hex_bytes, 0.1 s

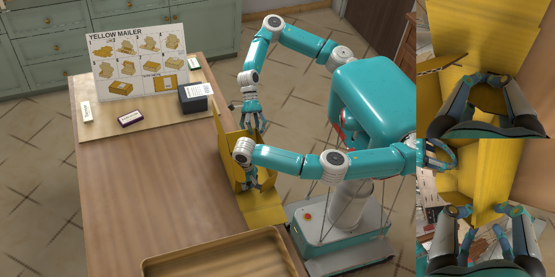R 161 1272 1211, 9 68 -73, 44 63 64, 44, tips 0 -30 124, 28 0 123, 0 27 123, -28 0 123. L 121 1306 968, 10 99 6, -32 9 -94, 0, tips 0 6 122, 7 0 123, 0 -8 122, -8 0 122. Base. Camera 1329, -1 73 68, 100 2 0

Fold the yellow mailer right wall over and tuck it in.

7FA7FF80181781C7DAC53800800800800800800800800800800800800800800800800800800FFF800800800800800800800800800800800800800800800
